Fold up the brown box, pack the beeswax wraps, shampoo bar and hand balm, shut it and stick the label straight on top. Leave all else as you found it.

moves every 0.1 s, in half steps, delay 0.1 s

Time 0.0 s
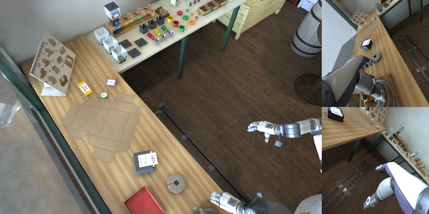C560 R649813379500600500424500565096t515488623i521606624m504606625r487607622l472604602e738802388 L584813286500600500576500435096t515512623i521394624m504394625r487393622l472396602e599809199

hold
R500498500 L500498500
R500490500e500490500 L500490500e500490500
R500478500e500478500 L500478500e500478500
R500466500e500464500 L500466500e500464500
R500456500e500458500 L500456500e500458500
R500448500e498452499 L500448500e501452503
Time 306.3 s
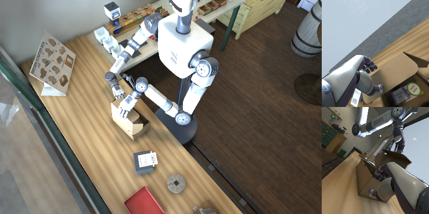C560 R441850458532573440536432436037t515521624i521572625m504573625r487573622l472575609e457800561 L450805416490599491576514563051t516487624i521422625m504421625r487421621l473418610e537806409

R476436523523502493500m500499498r500505500 L540452455507558481500t501480497i500507499m500503499
R454430516541506488500m500505501 L542458453514564478500t502471494i500512499m500506499l500501500
R439440504553508479500m500507502 L544474450522560483500t499504501i500499501m500500501
R430446494558512472500 L542498437539552491500
R430452477553514465500 L539530430556538505500i500492501
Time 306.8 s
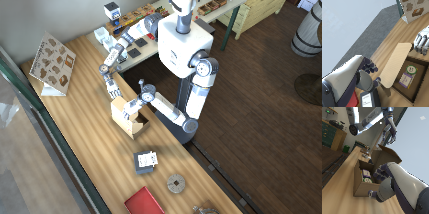C560 R431836463539584462527451417045t515516624i521577625m504575625r487578622l472579609e446790567 L461794406501600504598498521029t516471623i521428625m504425625r487422621l473420609e543799393

R436454459544518457500 L532560430569518518500
R443458445533522448500m500501500e449490423 L527578434573504523500e584536546
R447458438526524443500 L524588435577496525500e559536556
R450462437522526446500 L521586440574494525500
R452466437520524449500 L519586443570494523500
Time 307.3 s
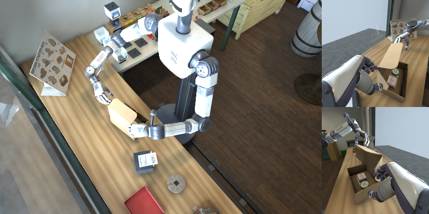C560 R417824452567571480497476403046t515516624i521577625m504577625r487578622l472579609e431784551 L468810391489579560599507510046t515483625i521423626m504423625r487422621l473420609e563804397

R466474453516518460500 L513564456550496518500
R483486475508510479500 L508536479528498508500
R496496495
R501500503
hold
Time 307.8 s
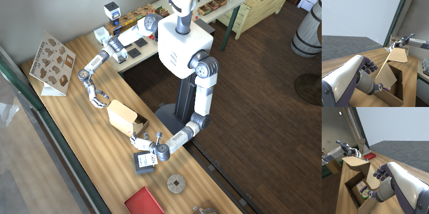C560 R412820444579557478483487402046t515516624i521577625m504577625r487578622l472579609e427784540 L470820384480556580598513515046t515483625i521423626m504423625r487422621l473420609e563807402

hold
L499502497
hold
R500502500
hold
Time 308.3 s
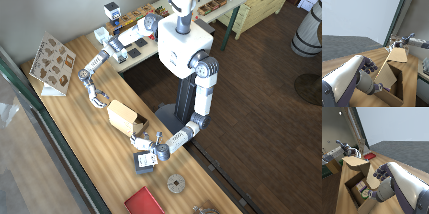C560 R412820444579557478483487402046t515516624i521577625m504577625r487578622l472579609e427784540 L470820384480557580598513515046t515483625i521423626m504423625r487422621l473420609e563807402

hold
hold
R497500460503488495500 L493500515504486498500
R498498425507476493500 L485498531507472493500
R515496408506474494500 L472498544509474494500
R533498426507482497500 L462498542505484496500
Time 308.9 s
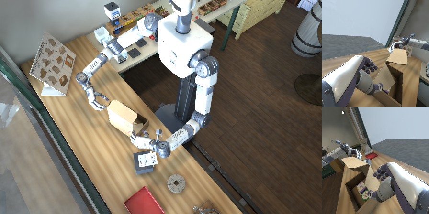C560 R412820437582555485490489401046t515516624i521577625m504577625r487578622l472579609e425783528 L469819388474556579597510524046t515483625i521423626m504423625r487422621l473420609e566809406

R541500450503490499500 L463500540
R536500473 L470500536499498502500
R533502493492500505500 L486504529490500508500
R531508503486502510500t501501500e509516539 L501510529483500513500
R528514515477502518500 L514516530475500517500
